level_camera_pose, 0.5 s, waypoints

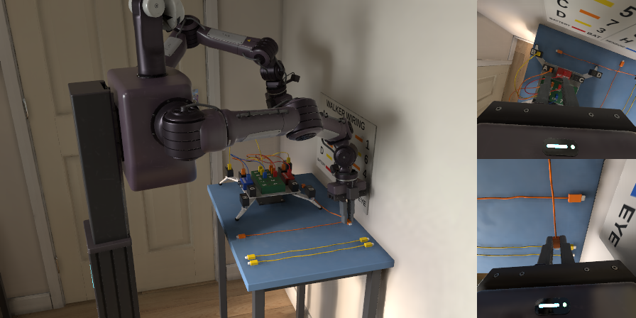R 331 735 1261, 6 98 -16, 95 -1 32, 12. L 159 523 1574, 24 96 12, 46 0 -89, 19. Base. Camera 789, -1 38 92, 100 2 0
R583684565506598484595499532012 L540631643524596512546500411019 B500500500

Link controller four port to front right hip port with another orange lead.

R595683521505598483597499523000
